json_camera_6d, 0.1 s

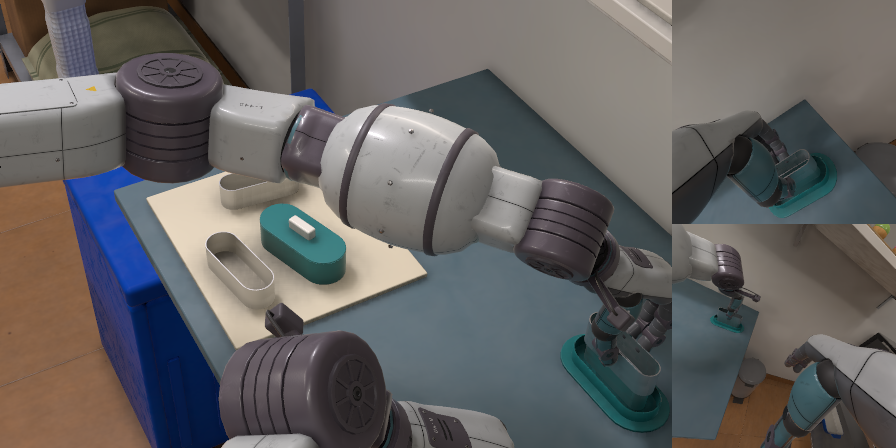R 88 244 865, 0 73 69, 98 -13 14, 119, tips 21 -14 152, 30 130 154, 6 130 155. L 340 142 1240, 0 72 69, -88 33 -35, 25, tips 22 -35 153, 29 -80 154, 6 -80 154. Base. Camera 1025, 0 -73 -69
{"right": {"position": [0.088, 0.244, 0.865], "rotation": [-0.189, -0.674, 0.715, 0.982, -0.129, 0.138], "gripper": 0.119, "thumb": [0.021, -0.014, 0.152], "index": [0.030, 0.130, 0.154], "middle": [0.006, 0.130, 0.155]}, "left": {"position": [0.340, 0.142, 1.240], "rotation": [0.480, 0.605, -0.635, -0.877, 0.329, -0.349], "gripper": 0.025, "thumb": [0.022, -0.035, 0.153], "index": [0.029, -0.080, 0.154], "middle": [0.006, -0.080, 0.154]}, "base": [0.000, 0.000, 0.000]}

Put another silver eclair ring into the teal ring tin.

{"right": {"position": [0.088, 0.244, 0.865], "rotation": [-0.189, -0.674, 0.715, 0.982, -0.129, 0.138], "gripper": 0.119, "thumb": [0.021, -0.014, 0.152], "index": [0.030, 0.130, 0.154], "middle": [0.006, 0.130, 0.155]}, "left": {"position": [0.340, 0.151, 1.249], "rotation": [0.480, 0.604, -0.636, -0.877, 0.330, -0.349], "gripper": 0.010, "thumb": [0.023, -0.046, 0.150], "index": [0.029, -0.074, 0.152], "middle": [0.006, -0.076, 0.153]}, "base": [0.000, 0.000, 0.000]}
